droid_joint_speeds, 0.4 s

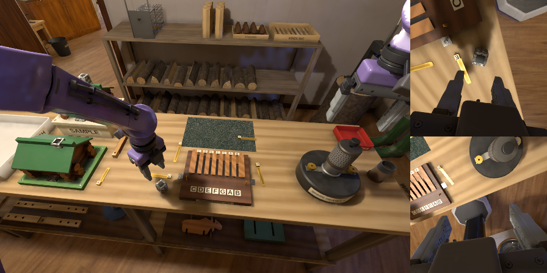R joints 169 21 9 93 7 -95 51, 483 -300 1207, 0 0 -100, -22 -97 0, 94. L joints 152 4 9 116 -1 -44 -93, 453 204 973, -1 0 -100, -86 51 0, 45. Torso joints 772. Base. Camera 133 8 1488, 68 7 -73, 10 -100 0

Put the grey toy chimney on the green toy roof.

[-0.04, -0.01, 0.01, -0.04, 0.00, 0.00, 0.00, 0.00, -0.19, -0.04, 0.03, 0.00, -0.12, 0.21, -0.08, 0.55, 0.000, 0.000, 0.000, 0.000]
